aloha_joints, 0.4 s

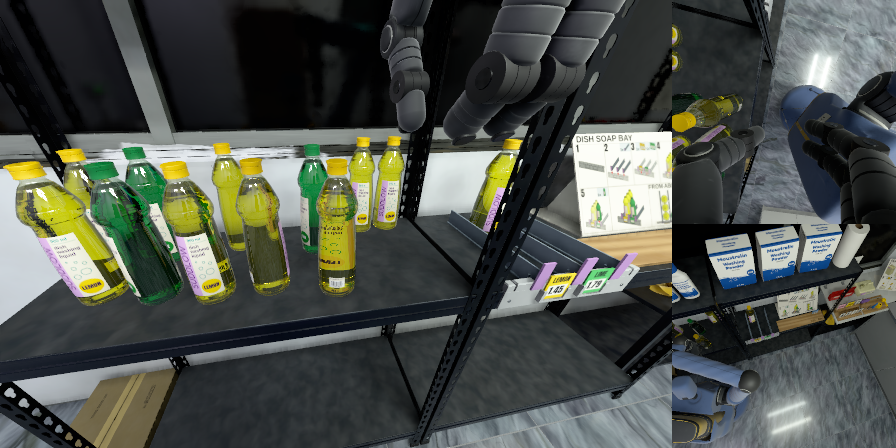R joints 170 23 -101 115 -79 76 -31, 336 -8 348, -3 -3 -100, -84 -54 4, 50, tips 0 -37 177, 15 36 178, -15 36 178. Torso joints 266. Base. Head 14 29. Camera 139 22 349, 85 22 -48, 25 -97 0
[2.959, 0.405, -1.761, 2.015, -1.380, 1.333, -0.543, 0.33, 0.000, -0.037, 0.177, 0.015, 0.036, 0.178, -0.015, 0.036, 0.178, 0.266, 0.000, 0.000, 0.000, 0.250, 0.499]

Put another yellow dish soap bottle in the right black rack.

[2.958, 0.406, -1.760, 2.015, -1.379, 1.333, -0.542, 0.33, 0.000, -0.037, 0.177, 0.015, 0.036, 0.178, -0.015, 0.036, 0.178, 0.266, -0.006, 0.013, 0.004, 0.249, 0.499]
